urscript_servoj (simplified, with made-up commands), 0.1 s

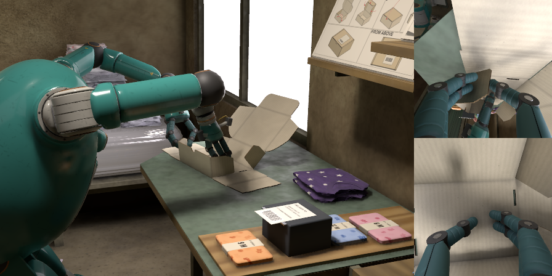R joints 120 28 -93 83 -100 71 -16, 563 61 20, 31 0 -95, 17 -98 6, 23, tips 0 -18 143, 12 19 145, -12 25 144. L joints 98 89 -84 106 -54 49 34, 497 224 45, 7 -57 -82, 98 18 -4, 21, tips 0 17 142, 12 -17 143, -12 -25 145. Torso joints 389. Base. Camera -75 -1456 571, 35 90 -27, 93 -36 0
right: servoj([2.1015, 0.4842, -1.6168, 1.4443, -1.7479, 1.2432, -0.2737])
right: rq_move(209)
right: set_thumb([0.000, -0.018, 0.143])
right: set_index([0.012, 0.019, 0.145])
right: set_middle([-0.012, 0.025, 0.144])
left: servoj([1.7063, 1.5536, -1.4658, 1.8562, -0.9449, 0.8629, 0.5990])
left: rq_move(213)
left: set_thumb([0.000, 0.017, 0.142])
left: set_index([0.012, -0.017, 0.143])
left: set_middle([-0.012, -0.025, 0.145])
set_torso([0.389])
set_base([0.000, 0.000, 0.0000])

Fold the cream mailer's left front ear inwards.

right: servoj([2.0844, 0.4845, -1.6234, 1.4441, -1.7546, 1.2212, -0.2717])
right: rq_move(214)
right: set_thumb([0.000, -0.021, 0.144])
right: set_index([0.012, 0.021, 0.146])
right: set_middle([-0.012, 0.022, 0.146])
left: servoj([1.7412, 1.4244, -1.4532, 1.7194, -0.8768, 0.9756, 0.6572])
left: rq_move(255)
left: set_thumb([0.000, -0.003, 0.132])
left: set_index([0.012, -0.004, 0.139])
left: set_middle([-0.012, -0.003, 0.138])
set_base([0.000, 0.000, 0.0001])
